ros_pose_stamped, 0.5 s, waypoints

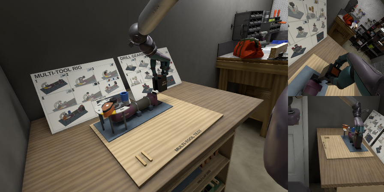R 663 -95 173, 0 0 -100, 13 -99 0, 33, tips 15 23 124, 23 71 125, 5 71 125, -10 43 56, -22 42 51. Base. Camera 106 313 373, 81 -44 -40, -52 -85 -12
pose: {position: {x: 0.6635, y: -0.0950, z: 0.1733}, orientation: {x: 0.998, y: 0.063, z: -0.001, w: 0.001}}
gripper: {position: 0.0328}
thumb: {thumb_x: 0.0152, thumb_y: 0.0229, thumb_z: 0.1242}
index: {index_x: 0.0232, index_y: 0.0709, index_z: 0.1251}
middle: {middle_x: 0.0053, middle_y: 0.0707, middle_z: 0.1251}
ring: {ring_x: -0.0101, ring_y: 0.0433, ring_z: 0.0556}
little: {little_x: -0.0219, little_y: 0.0417, little_z: 0.0509}
base: {forward: 0.0000, left: 0.0000, turn_left: 0.000}

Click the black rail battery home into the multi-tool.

pose: {position: {x: 0.6805, y: -0.0838, z: 0.1734}, orientation: {x: 0.998, y: 0.063, z: 0.000, w: 0.000}}
gripper: {position: 0.0183}
thumb: {thumb_x: 0.0191, thumb_y: 0.0602, thumb_z: 0.1094}
index: {index_x: 0.0213, index_y: 0.0510, index_z: 0.1191}
middle: {middle_x: 0.0050, middle_y: 0.0510, middle_z: 0.1172}
ring: {ring_x: -0.0102, ring_y: 0.0437, ring_z: 0.0553}
little: {little_x: -0.0213, little_y: 0.0413, little_z: 0.0512}
base: {forward: 0.0000, left: -0.0002, turn_left: 0.000}
